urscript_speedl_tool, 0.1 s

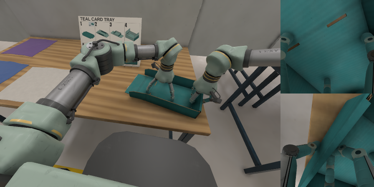R 284 450 349, -1 100 1, -91 -1 42, 18, tips 0 -23 145, 6 12 140, -7 12 140. L 122 459 432, 0 100 0, 43 0 90, 142, tips 0 82 147, 71 -41 146, -71 -41 147. Base. Head 10 48. Camera 1274, 0 75 66, 100 0 0

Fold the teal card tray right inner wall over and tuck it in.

speedl(in_tool([-0.005, -0.017, 0.000, 0.00, 0.00, 0.00]), a=5) # right
rq_move(254) # right
set_thumb([0.000, 0.000, 0.000]) # right
set_index([0.000, 0.000, 0.000]) # right
set_middle([0.008, -0.005, 0.011]) # right
speedl(in_tool([0.000, 0.000, 0.000, 0.00, 0.00, 0.00]), a=5) # left
rq_move(16) # left
set_thumb([0.000, 0.000, 0.000]) # left
set_index([0.000, 0.000, 0.000]) # left
set_middle([0.000, 0.000, 0.000]) # left
set_base([0.000, 0.000, 0.00])
set_head([0.00, 0.00])
